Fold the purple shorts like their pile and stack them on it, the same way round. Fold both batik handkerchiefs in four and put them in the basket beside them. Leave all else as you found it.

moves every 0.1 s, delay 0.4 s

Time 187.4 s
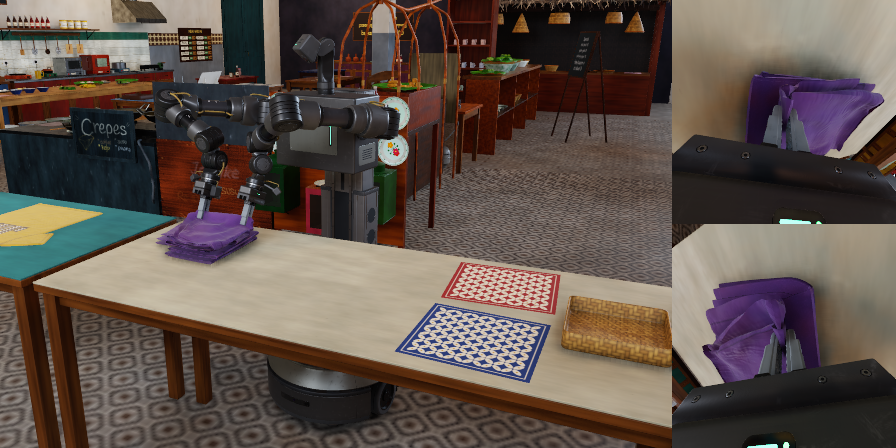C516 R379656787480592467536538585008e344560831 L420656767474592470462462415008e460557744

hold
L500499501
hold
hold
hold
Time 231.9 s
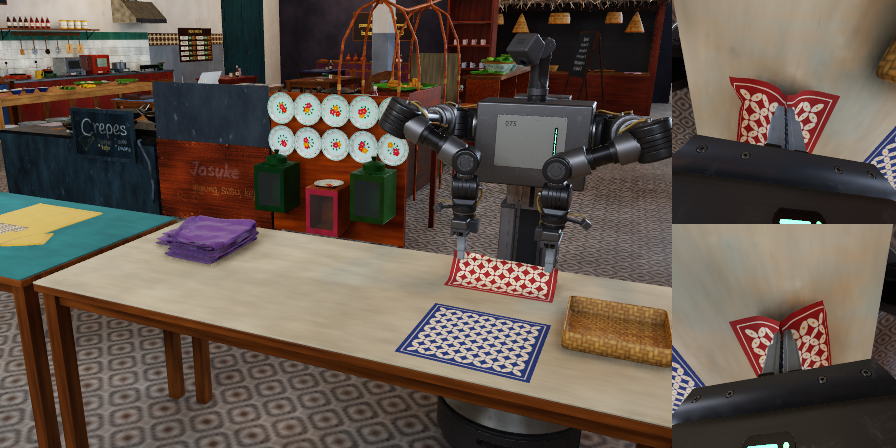C516 R594655686500600500542500591002e546553710 L650655660500600500458500409002e700558639

R500479500 L500479500
R500479500 L500478500
R500478500 L500479500
R500478500e502481506 L500478500
R500479500 L500479500e502478506
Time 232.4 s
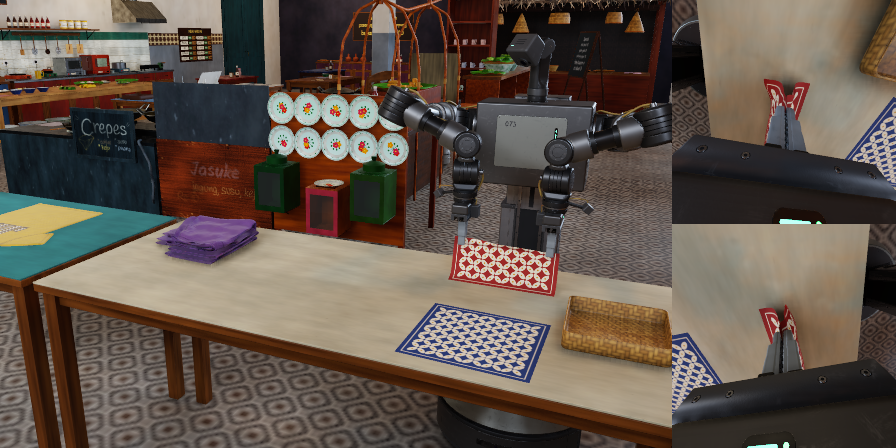C516 R593644686500600500542500591002e546545713 L650644660500600500458500409002e702549640

R501484500 L500484500e501477507
R500489501 L500489500e500482507
R500494500 L500494500e500490504
R500498500
hold
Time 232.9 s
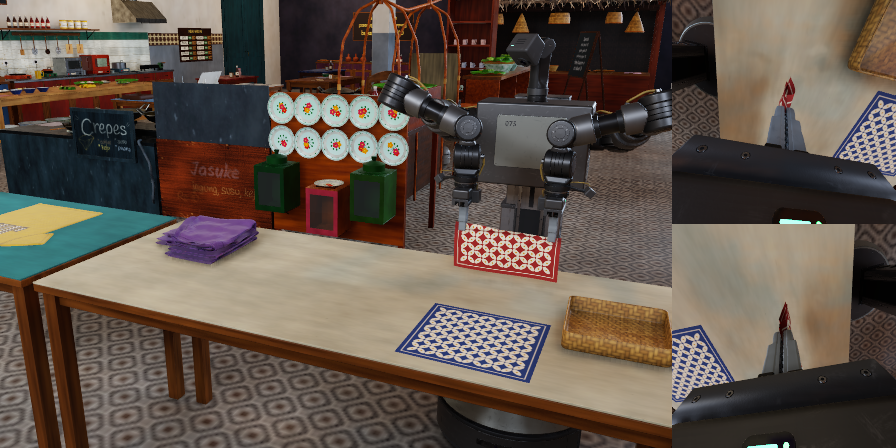C516 R594633686500600500542500591002e546537716 L650633660500600500458500409002e704539642

hold
hold
hold
hold
hold
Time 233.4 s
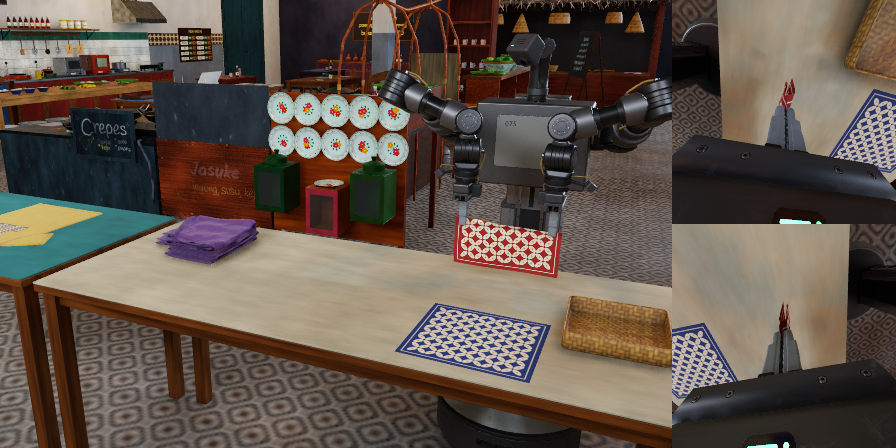C516 R594630686500600500542500591002e546535716 L650631660500600500458500409002e704537643

hold
R496500501500498500500 L498500506500498500500
R492500502500495500500 L496500512500495500500
R487500503500493500500 L494500519500492500500
R484501504500491500500 L492501523500491499500
R484502504500490500500 L491502525501490500500
R484502503500489500500 L491502525501490500500
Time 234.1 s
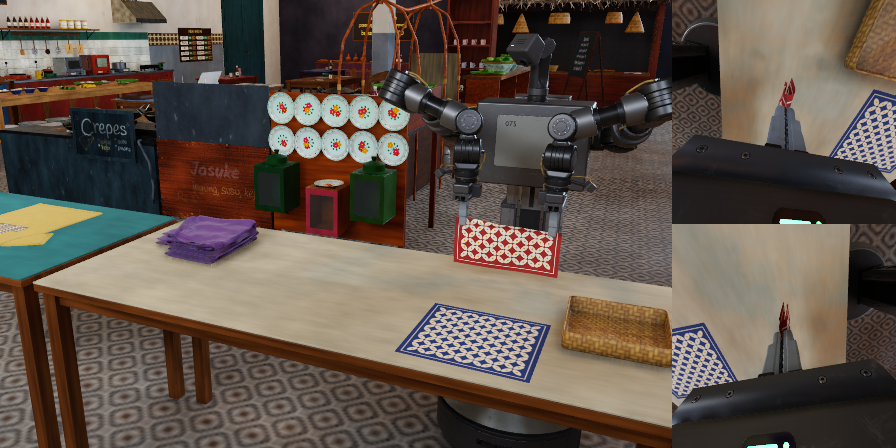C516 R593631686500600500541500591002e545536717 L650631661500600500460500409002e702537644

R485502503500489500500 L491502525500489500500
R486502503500490501500 L491503525500489500500
R486503503500490501500 L490503525500490500500
R487503503500490500500 L490503524501490500500
R488503503500491500500 L489503523500491500500
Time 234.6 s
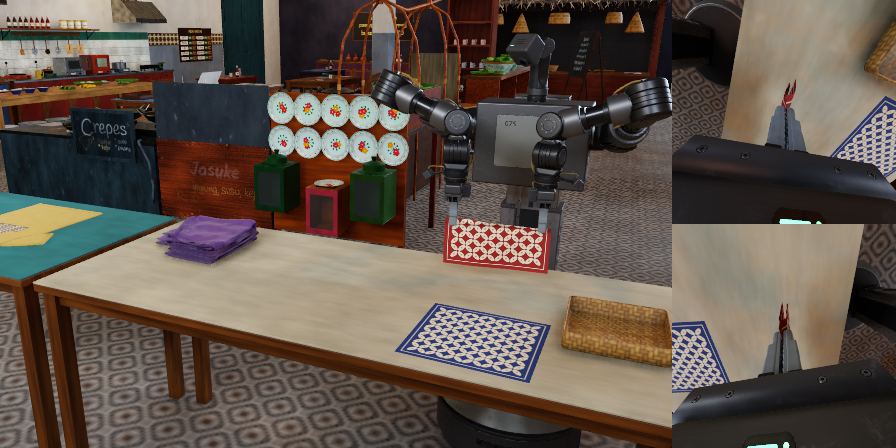C516 R585631688500600500524500597002e539536722 L645631673500600500476500403002e693537646

R489504503500492500500 L489503523500492500500
R489504503500492500500 L489504524500493500500
R489504503500492500500 L489504524501493500500e478501512
R490505503500492500500 L489505523500492500500
R490506503500492500500 L489505522500492500500
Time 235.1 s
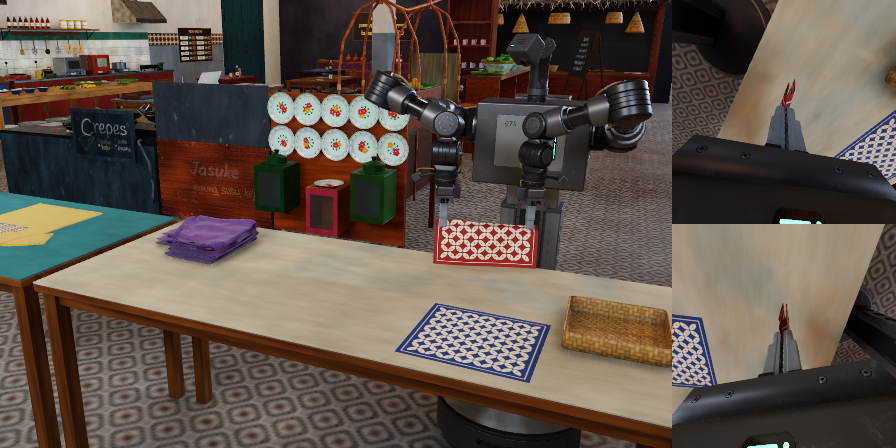C516 R578633689500600500507500600002e535538725 L640633685500600500493500400002e681539650

R490507502500491500500e496501504 L489507522500491501500
R491508500500491500500 L490508519501490500500
R494510496501492501500 L494511510502491500500
R498513492503494501500 L498513500503494501500
R501514486504496501500 L502515489503497501500
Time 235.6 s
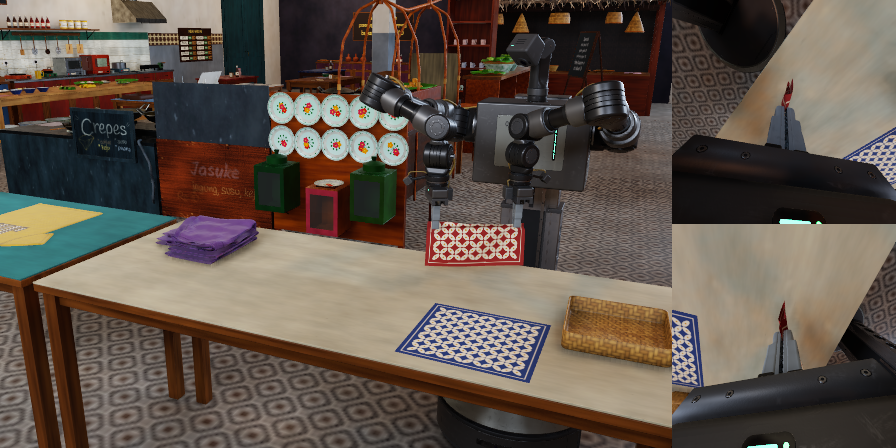C516 R573636691500600500493500600002e532539728 L634635697500600500507500400002e669541656

R503515481504498501500 L504515482504499501500
R504514479503500501500 L505515480504500501500
R504513480503500501500 L504513479503500501500
R504513480503500500500 L504513479503500500500
R504514480503500500500 L504514479503500500500
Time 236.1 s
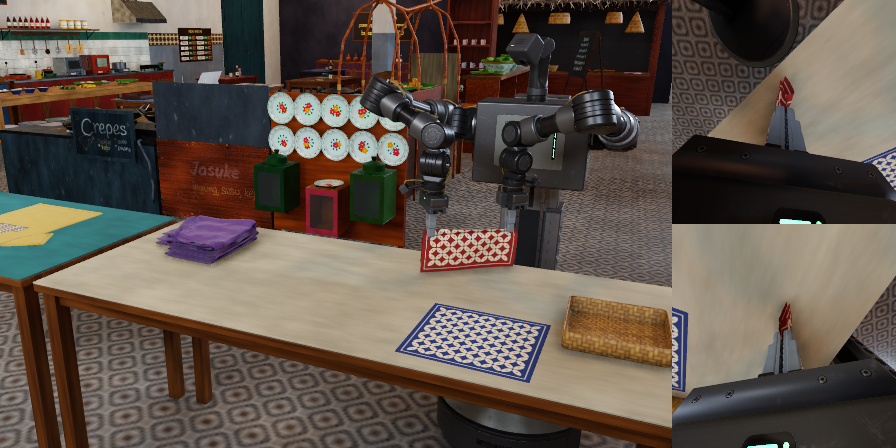C516 R571642687499600504482496598002e536543722 L632642698500600504518504402002e670548653

R504514480502500501500 L504514479503500501500
R504515480503500501500 L504514479503500501500
R504515481503500501500 L504515480503499501500
R504515481503500501500 L504516481503499501500
R503515481503500501500 L503516482504500501500
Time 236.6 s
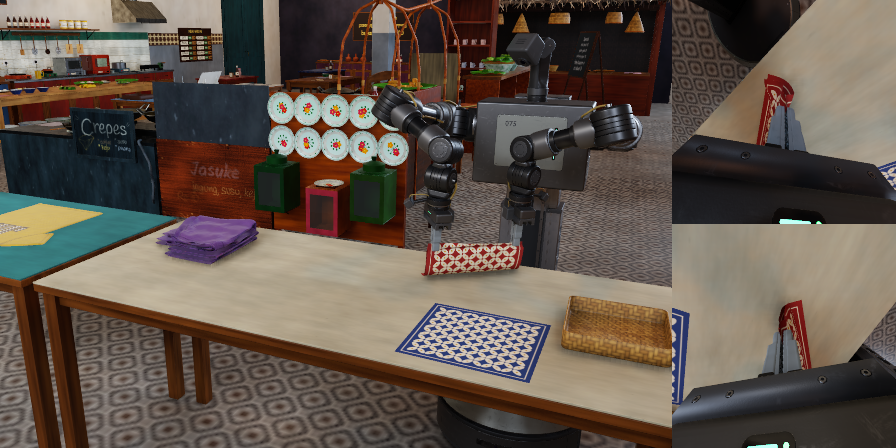C516 R573649676498599510482490598002e545550712 L634649688499599510518510402002e680555646

R503516481503500501500 L503516481504500501500e514511494
R503517481504500501500 L504517481503500500500
R504517481504500501500 L504516481503500501500
R503516481503500501500 L504516482504500501500
R503516483503500501500 L503516483504500501500
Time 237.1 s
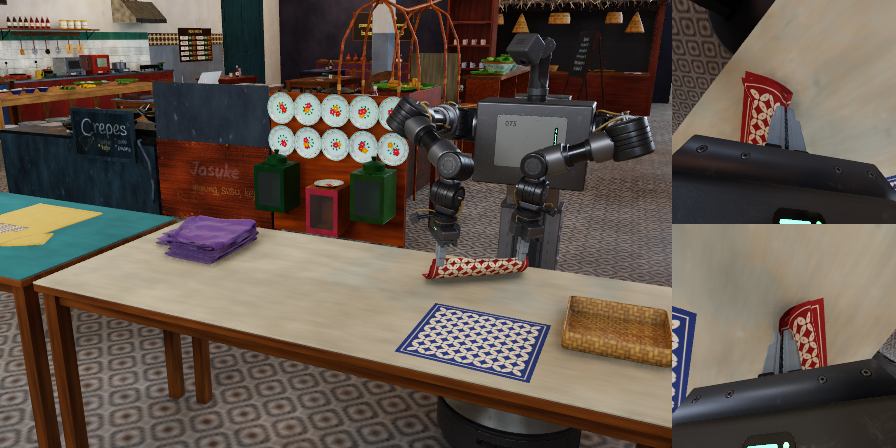C516 R575657666497599516482484597002e556558703 L636657678497599517518517403002e689562641

R502513486 L502513486
R502509490502500500500 L502509490501500500500
R501505496501500500500 L501505495501500500500
hold
hold
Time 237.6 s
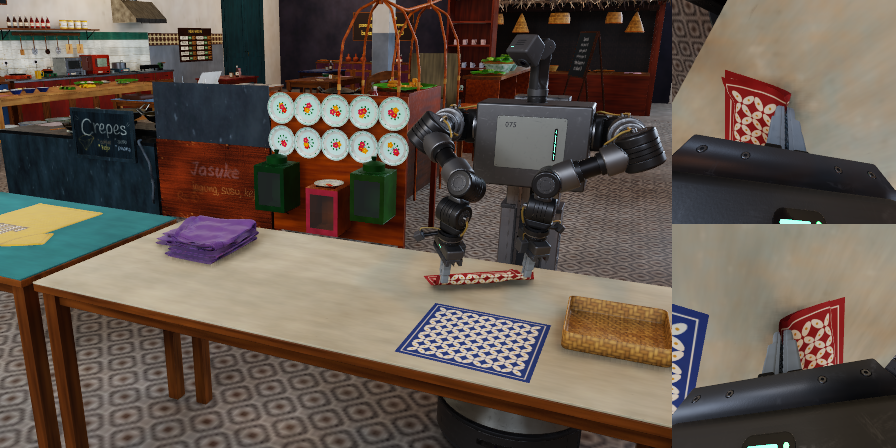C516 R577666657496597523483477596002e572568695 L638666668496597523518523404002e694569640

hold
hold
hold
hold
R500500500500500500518 L500500501500500500518
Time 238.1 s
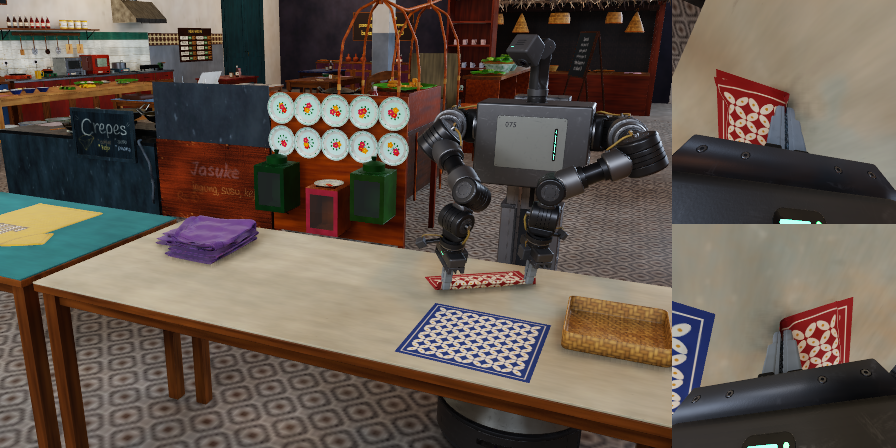C516 R577667655496597524483476595002e574570694 L638668666496597524517524405002e694570639

hold
hold
hold
hold
hold
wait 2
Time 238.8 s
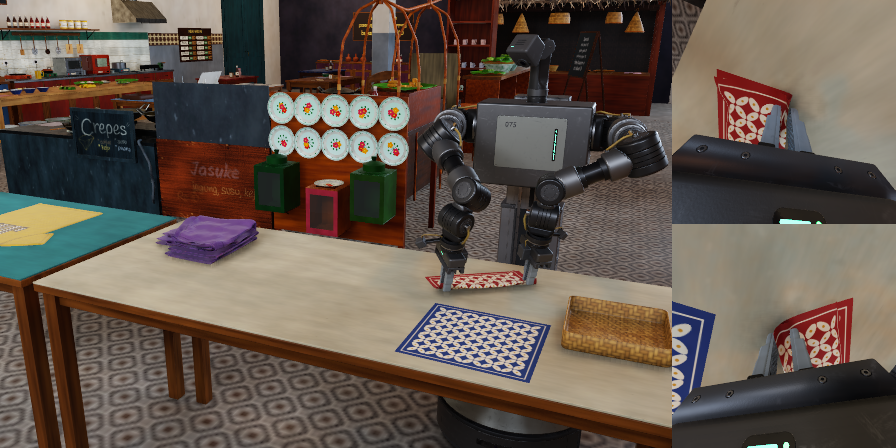C516 R577668655496597524483476595020e575570694 L638668666496597524517524405020e694570639

R500500496498500500500 L500500496498500500500
R501501491496500499500 L501501491496500499500
R502502487493500499500 L502502486493500499500
R503502483492500499500 L503502483491500498500
R504501482491500498500e491505504 L504501482491500498500
R503500482491500498503 L504500483492500498503
R501497488492501499500 L502497486493501499500
R502493493494503499506 L499493490493503499503
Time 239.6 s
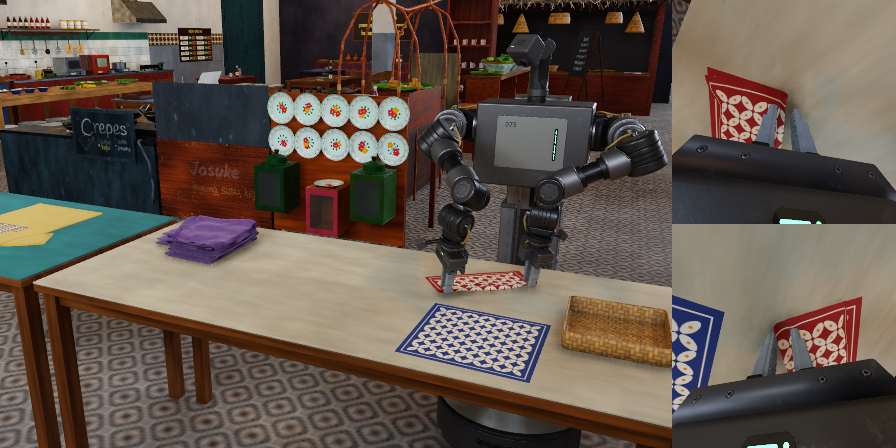C516 R577668651497598517482483597020e573570694 L639668662497598517518518403020e693568640

R501488498495504499500 L499488493495504500500
R501485502497503500500 L499485496497504500500
R500483504498503500500 L499484497498503500500e499484502
R501484505499503500504 L499484498499502499504
R501484505499502500500 L500484499499502499500
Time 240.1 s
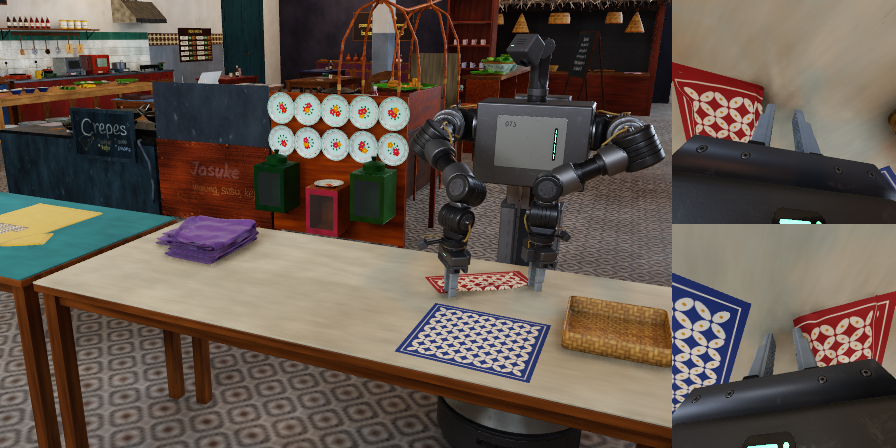C516 R579667644499600504485496599026e567569697 L640667655500600504515504401026e691564641

R501485506499502499500 L499485500499502500500
R501488505 L500488500
R501492504 L500492500499501500500
R501496502 L500496500
R500498501
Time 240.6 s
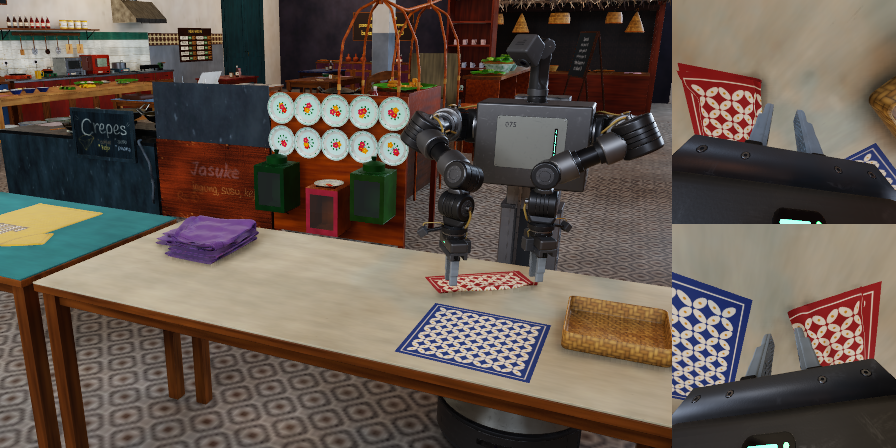C516 R579658646500600501489499599030e561563700 L639659654500600501511501401030e691557641

hold
hold
R500500500
R498500500500501500500 L499500501500502500503
R495498501500503500500 L496500503500506500500
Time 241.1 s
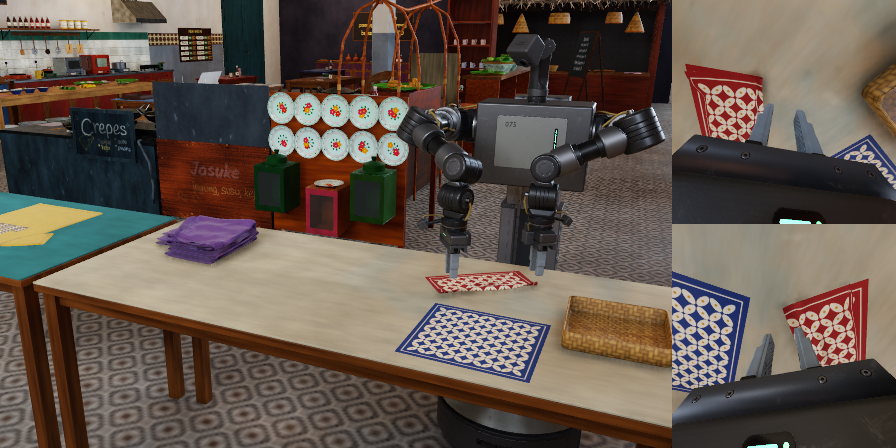C516 R579655648500600500490500600030e559561701 L639656653500600500509500400030e691555642

R492496502500504500504 L492500504500511500506
R489495503499506500500 L488500506500516500500
R487494503500507500507 L487499507500518500503
R486494504500507500500 L486499507500519500500
R487494503500507500500 L486500507500519500504e485495507
R488495503500507500500 L487500507500519500500e484495508
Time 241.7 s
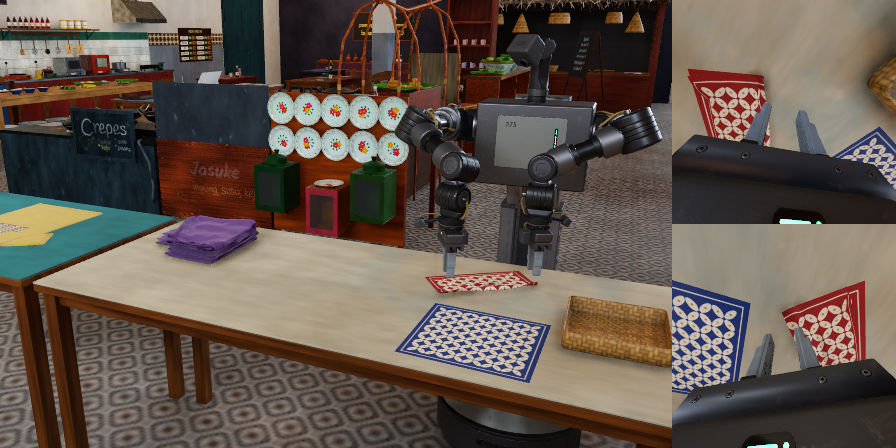C516 R577654648500600500496500600033e557561702 L636656655500600500495500400036e688555643

R489495503500507500505 L486500507500518500503e486496507
R490495503500507500500 L486500506500518500500e485497508
R490495503500507500503 L486500507500519500504
R491495503500507500500 L486500507500519500500
R492495504500507500500 L486500507500519500500
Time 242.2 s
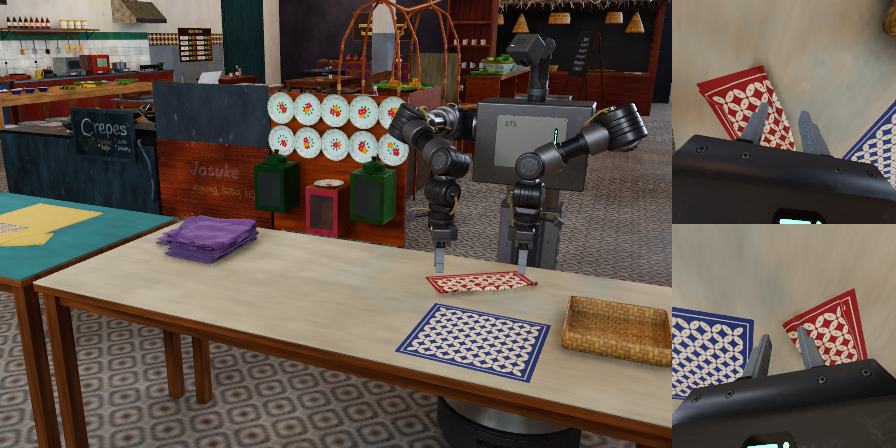C516 R570651650500600500509500600042e552559704 L629656659500600500462500407046e680553646

R493495504500507500500 L486500507500519500500
R493496503500507500505 L486502507500519500504
R494497503500507500500 L486504507500518501500
R494497503500507500503 L486506508500519501500
R494496503500506501500 L486508507500519500500
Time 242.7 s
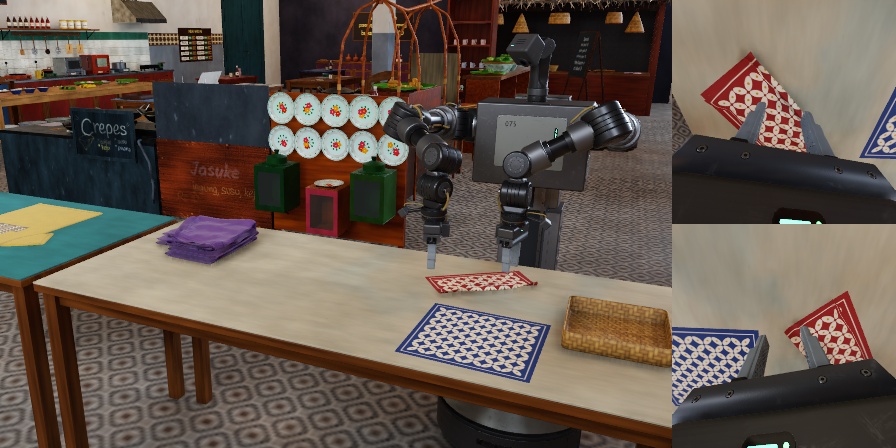C516 R565649652500600500522500598045e549558707 L622656662501600500433501426050e672552651

R495496503500506501503 L485510508500519500503
R495496503500507500500 L485511508500518500500e485512509
R495496502500507500503 L486511507500518500500e489515506
R496497501500507500500 L485512507500519500500e489518506
R497497501500506500500 L487512506500517500503e490516506
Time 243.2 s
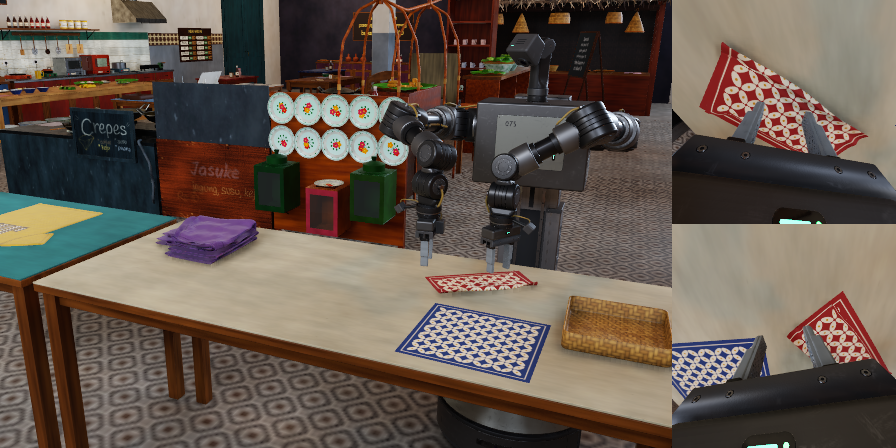C516 R562647653500600500533500594056e546558709 L614659666500600500412501453057e664554656

R498498501500504500500e500494501 L490509505500513500500
R499499501500502500500 L494505503500507501500
R500499501500501500500 L497502502500503501500
hold
hold
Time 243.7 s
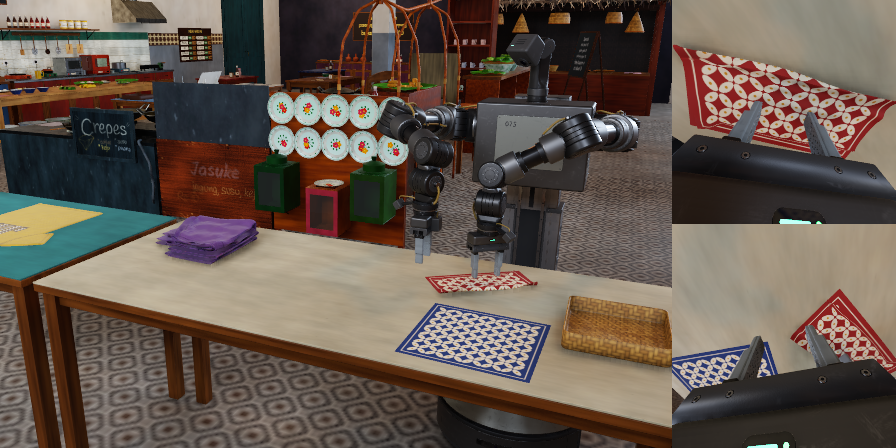C516 R560646654500600500543500590059e545557710 L607665669501600501402501481060e658562659

hold
L501503500
L501506500
L501508500
L500508500
L500508500
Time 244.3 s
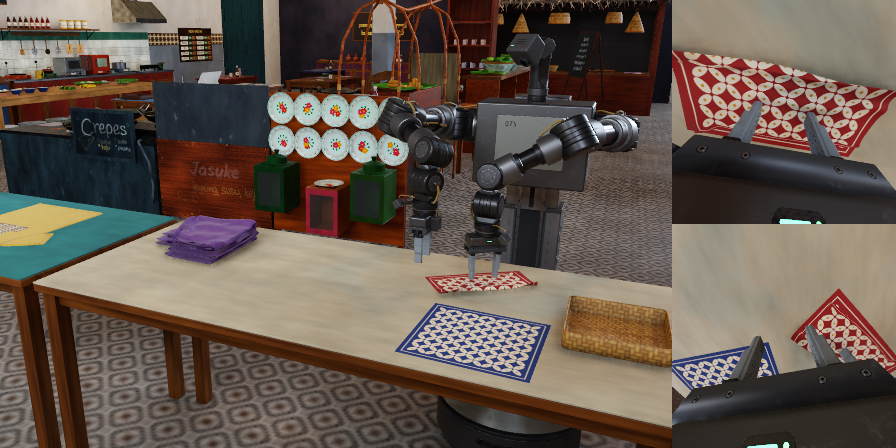C516 R560645654500600500544500590059e545556710 L606666669500600501401500483060e658562660

L500507500e500509500
L500505500e501509499
hold
hold
hold
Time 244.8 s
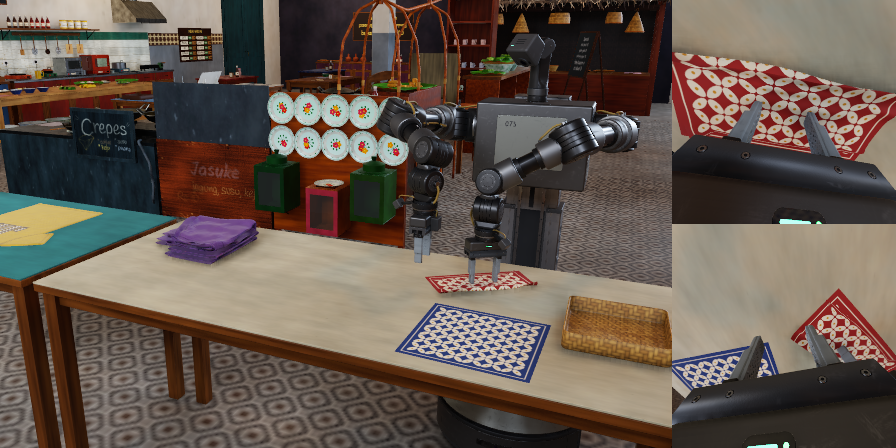C516 R560645654500600500544500590059e545556710 L607670669500600501401500483060e657566660

hold
L500502500500500500493
hold
hold
hold
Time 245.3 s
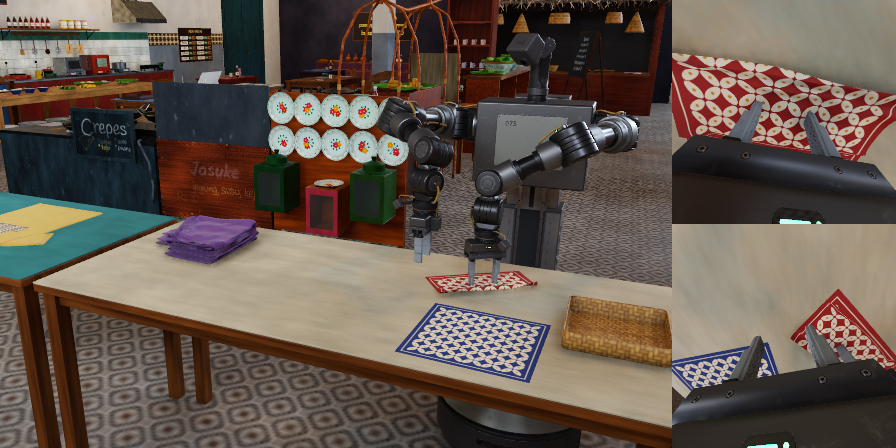C516 R560645654500600500544500590059e545556710 L607670669500600500401500483060e658567659

L501502500500500500495
hold
hold
hold
L500502500500500500494
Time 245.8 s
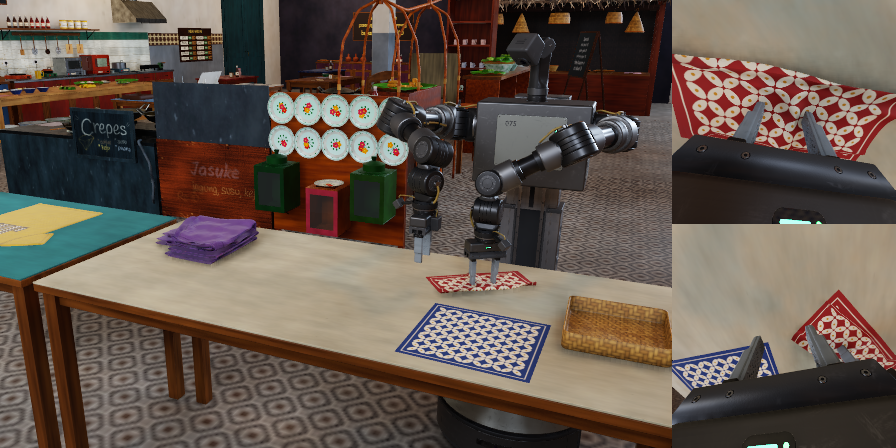C516 R560645654500600500544500590059e545556710 L607670669500600500401500483048e658567659

hold
hold
hold
L500502500500500500495
hold
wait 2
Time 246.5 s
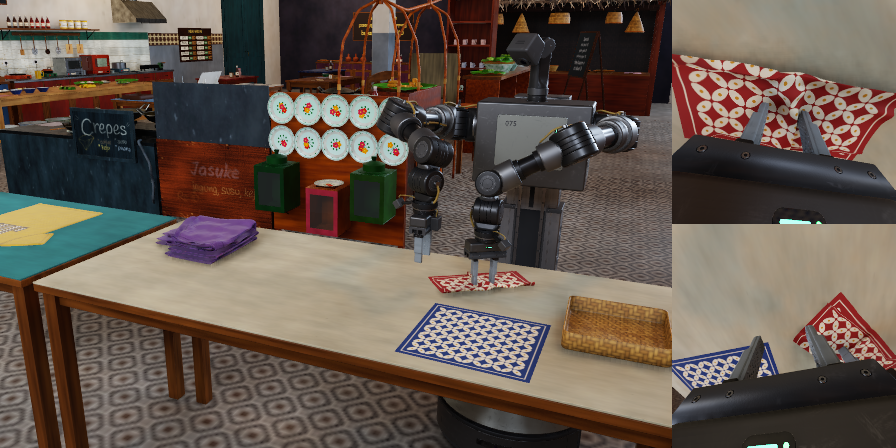C516 R560645654500600500544500590059e545556710 L607670669500600500401500483042e658567659

L501502500500500500494
hold
hold
hold
L500502500500500500494
hold
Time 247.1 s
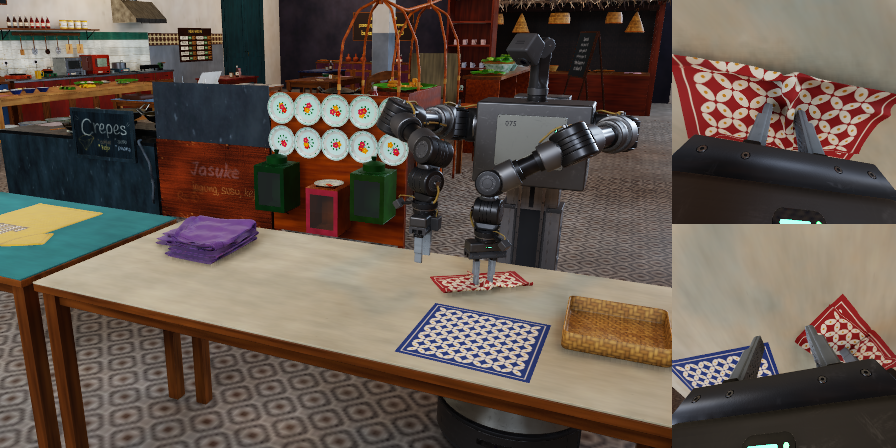C516 R560645654500600500544500590059e545556710 L607670669500600500401500483032e658567659

hold
hold
L500502500500500500495
hold
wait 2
L500502501500500500494
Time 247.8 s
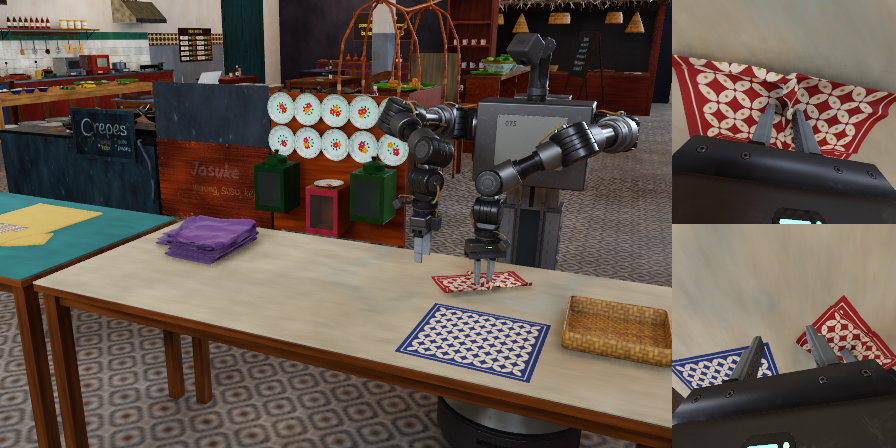C516 R560645654500600500544500590059e545556710 L607670669500600500401500483021e658567659

hold
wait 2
L501502500500500500495
hold
hold
L500502500
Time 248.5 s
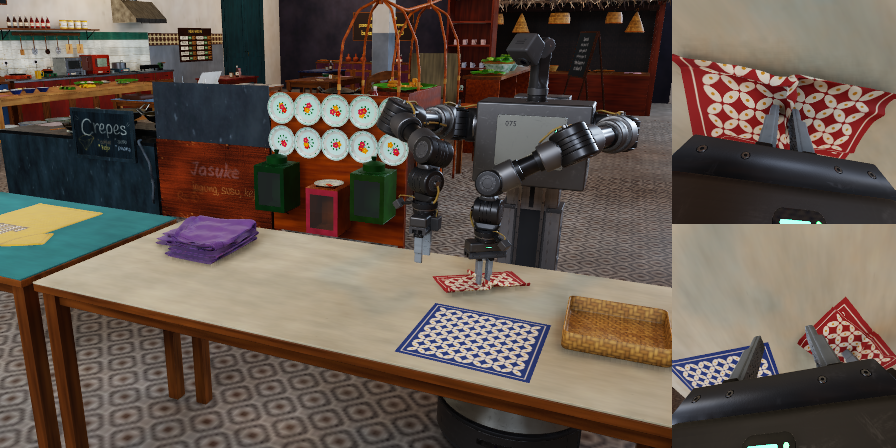C516 R560645654500600500544500590059e545556710 L607670669500600500401500483015e658567659

L500502500500500500497
hold
hold
hold
L501502500500500500495
hold
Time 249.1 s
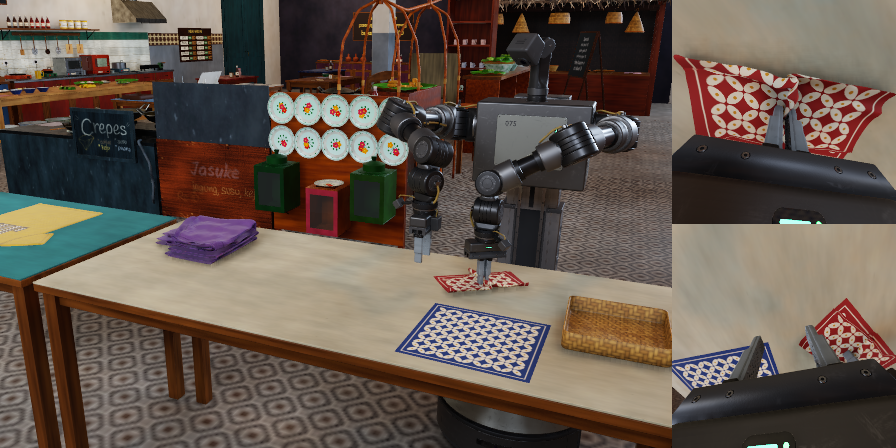C516 R560645654500600500544500590059e545556710 L607670669500600500401500483005e658567659

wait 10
L500498500
L500493500
L500487500
L500483500
L500482501
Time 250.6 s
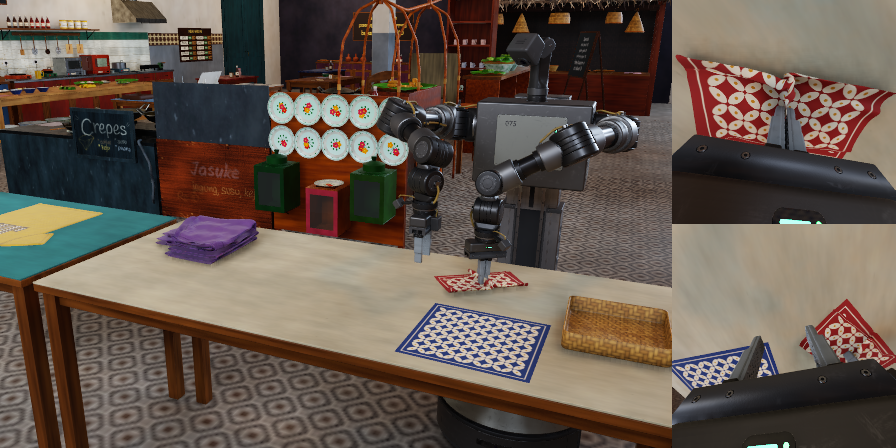C516 R560645654500600500544500590059e545556710 L607670669500600500401500483002e658567659

L500482500
L500482500
L501483500501500499500
L501486500
L500490500
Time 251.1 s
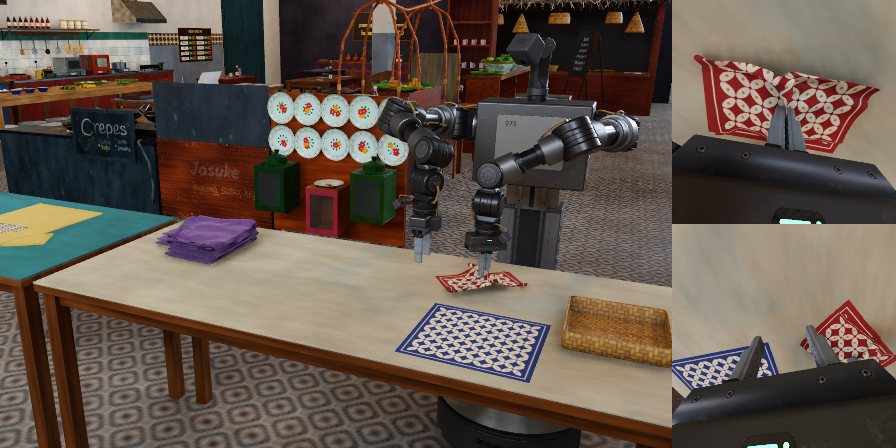C516 R560645654500600500544500590059e545556710 L607663669500600500401500483002e659561659

L500495500
L500498500
hold
hold
hold
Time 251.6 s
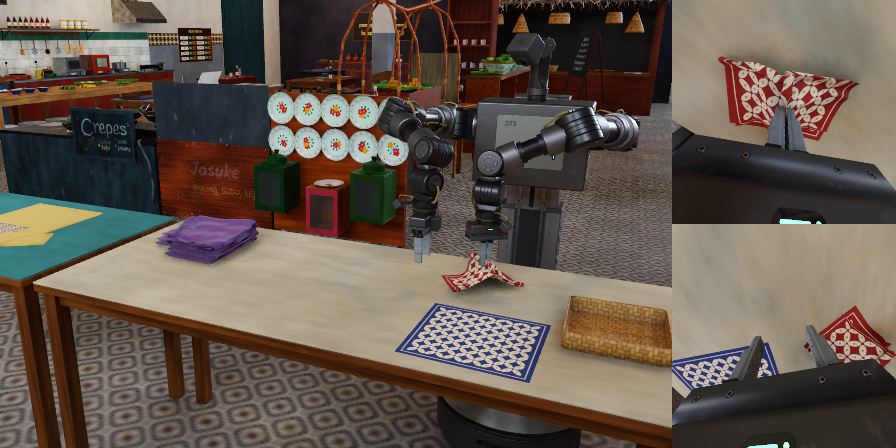C516 R560645654500600500544500590059e545556710 L607656669500600501401501483002e660557659

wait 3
L500499500
L500495500
L500490500
L500485500
L500482500
L500479500e504481502
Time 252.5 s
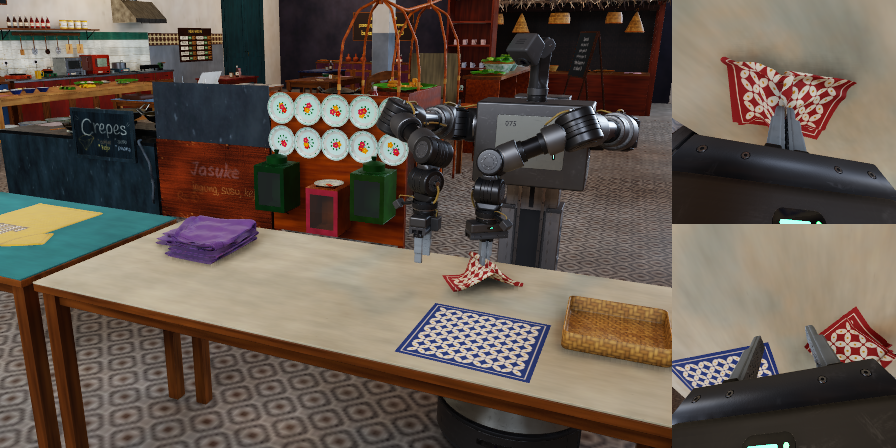C516 R560645654500600500544500590059e545556710 L607655669501600501401501483002e660556659

L500479500
L501479501
L500479501
L500479500
L501479499
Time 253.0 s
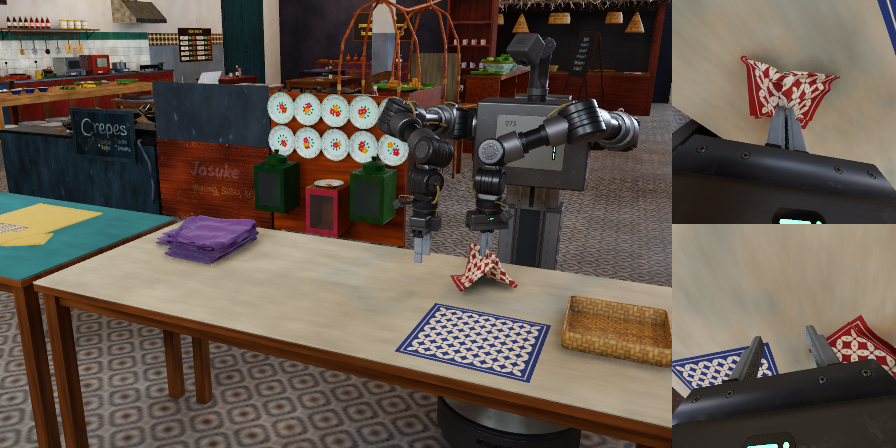C516 R560646654500600500544500590059e545556710 L607647669500600501401500483002e661549659

L503480498500498500500
L505481497500497500500
L508482495500496500500
L509483494500496500500
L508486494500497500500
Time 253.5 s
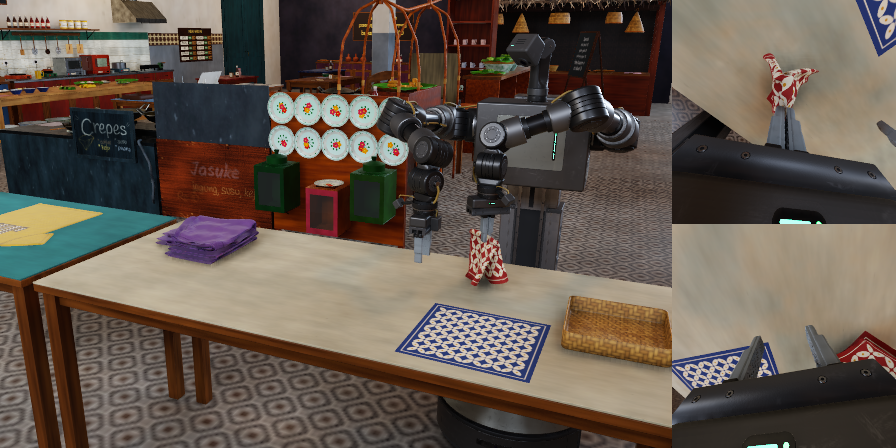C516 R560645654500600500544500590059e545556710 L607636669500600501401501483002e664542660

L506491496
L503496498500499500500
hold
hold
hold
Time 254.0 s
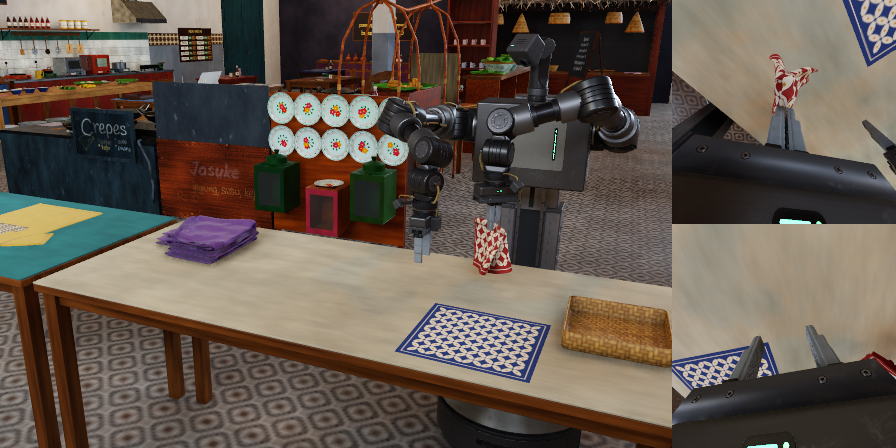C516 R560645654500600500544500590059e545556710 L611628667500600500403500477002e669537658

hold
hold
hold
hold
hold
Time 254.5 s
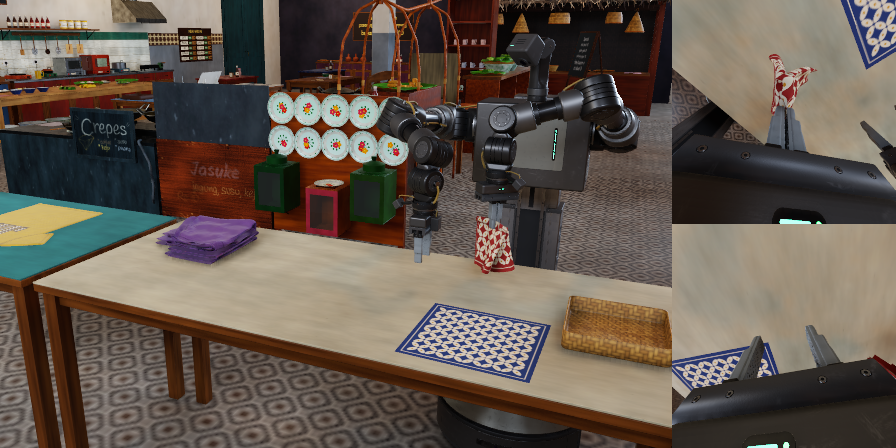C516 R560645654500600500544500590059e545556710 L611627666500600501403500477002e669536658

hold
hold
hold
hold
hold
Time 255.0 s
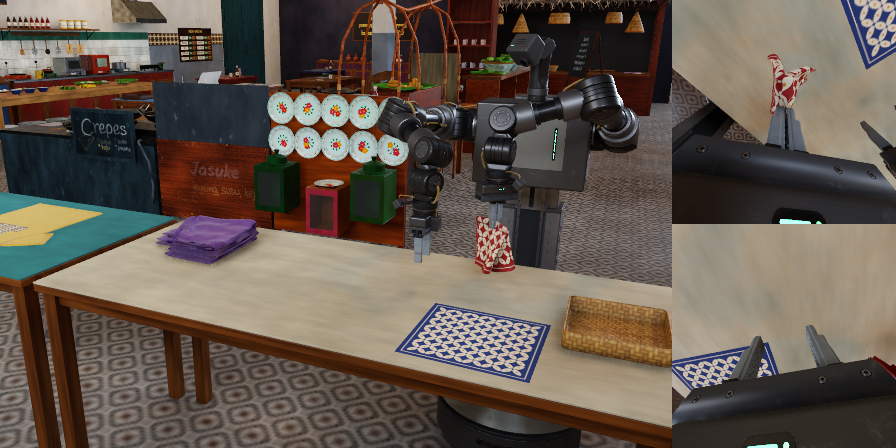C516 R560645654500600500544500590059e545556710 L611627666500600500403500477002e669536658

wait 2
B502500500
B510500500
B524500500
B538500500
B549500500
B555500500
B556500500
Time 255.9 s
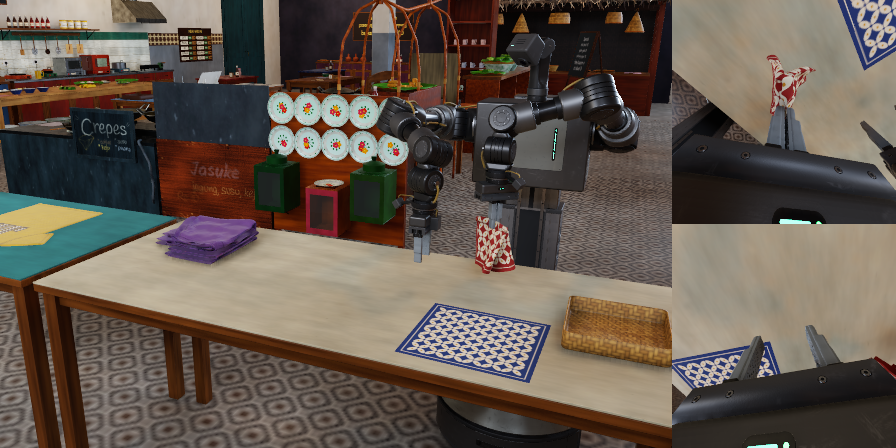C516 R559645651500600499544501590059e543556706 L610626663500600500403500477002e667536654

B553500500
B544500500
B533500500
B519500500
hold
